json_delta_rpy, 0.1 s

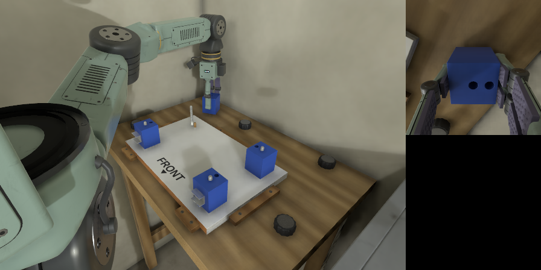R 846 276 44, 0 0 -100, 95 31 0, 50. Base. Camera 214 -207 410, 65 54 -54, 63 -78 -2

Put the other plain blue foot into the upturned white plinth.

{"arm": {"position": {"x": -11.5, "y": -2.3, "z": 17.2}, "rotation": {"roll": 0.0, "pitch": 0.0, "yaw": -9.8}, "grip": 0.33}}
